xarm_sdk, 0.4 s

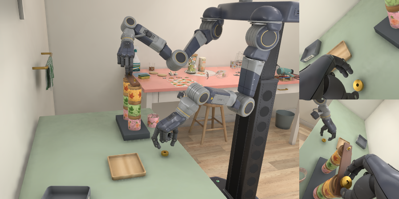R 579 -65 1075, 1 0 -100, 28 96 0, 26, tips 15 25 125, 24 66 126, 6 66 125, -10 40 66, -21 39 59. L 505 268 853, -1 0 -100, -100 3 1, 41, tips 15 -19 124, 24 -75 125, 6 -75 125, -10 -41 66, -22 -39 60. Base. Camera 838 1118 1344, -28 -91 -32, -96 28 3
right.set_servo_cartesian([578.8, -64.9, 1074.8, 180.0, 0.3, 163.7])
right.set_gripper_position(226)
right.move_thumb(14.9, 25.4, 124.6)
right.move_index(23.7, 66.3, 125.7)
right.move_middle(6.0, 65.5, 125.2)
right.move_ring(-9.8, 40.1, 65.7)
right.move_little(-21.2, 38.7, 59.4)
left.set_servo_cartesian([504.6, 268.3, 853.3, 179.7, -0.1, -91.6])
left.set_gripper_position(367)
left.move_thumb(14.7, -18.6, 124.4)
left.move_index(23.8, -74.9, 125.1)
left.move_middle(5.9, -75.1, 125.3)
left.move_ring(-10.3, -40.5, 66.0)
left.move_little(-21.7, -39.1, 59.6)
base.move(0.0, 0.0, 0.0)

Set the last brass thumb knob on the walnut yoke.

right.set_servo_cartesian([578.7, -65.0, 1073.3, 179.9, 0.0, 181.8])
right.set_gripper_position(68)
right.move_thumb(15.9, 36.8, 121.7)
right.move_index(22.8, 61.1, 124.3)
right.move_middle(6.0, 61.5, 123.6)
right.move_ring(-9.8, 40.1, 63.7)
right.move_little(-20.8, 39.2, 57.0)
left.set_servo_cartesian([504.0, 268.6, 853.5, 179.7, -0.1, -91.6])
left.set_gripper_position(372)
left.move_thumb(15.0, -18.7, 124.4)
left.move_middle(5.9, -75.0, 125.5)
left.move_ring(-10.3, -40.5, 66.1)
left.move_little(-21.5, -38.7, 59.7)
